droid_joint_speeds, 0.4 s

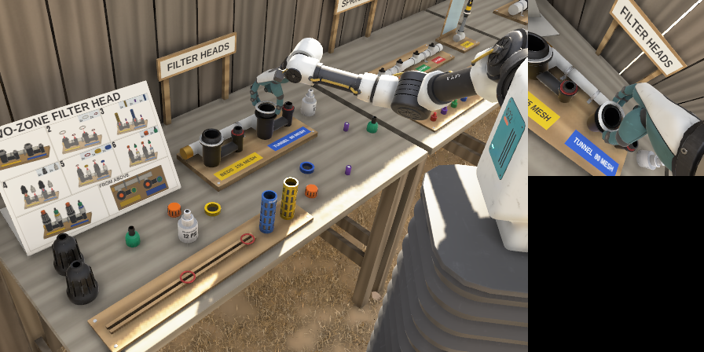R joints 21 42 64 30 -55 15, 489 -615 128, 0 0 -100, 87 -50 0, 62, tips 15 9 124, 23 85 125, 6 85 125, -10 41 62, -21 40 56. Torso joints 460. Base. Camera 416 720 987, 4 -76 -65, -99 -10 6

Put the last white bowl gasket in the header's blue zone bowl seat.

[0.03, -0.05, -0.13, -0.02, 0.09, -0.06, 0.52, 0.000, 0.000, 0.000, 0.000, 0.000, 0.000, 0.000, 0.000, 0.000, 0.000, 0.000, 0.000, 0.000, 0.000, 0.000, 0.000, 0.000, 0.000, 0.000]
